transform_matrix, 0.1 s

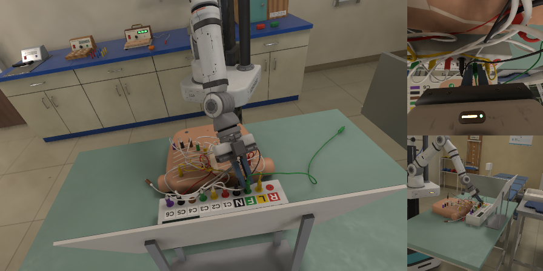R 608 359 882, 45 47 -76, -71 70 0, 11. Base. Camera 992 486 1374, -67 -41 -62, -42 90 -14
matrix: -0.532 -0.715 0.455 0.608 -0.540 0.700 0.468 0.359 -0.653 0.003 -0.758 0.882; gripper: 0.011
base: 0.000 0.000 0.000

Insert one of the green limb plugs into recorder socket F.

matrix: -0.536 -0.715 0.448 0.609 -0.545 0.699 0.464 0.361 -0.645 0.005 -0.764 0.867; gripper: 0.000
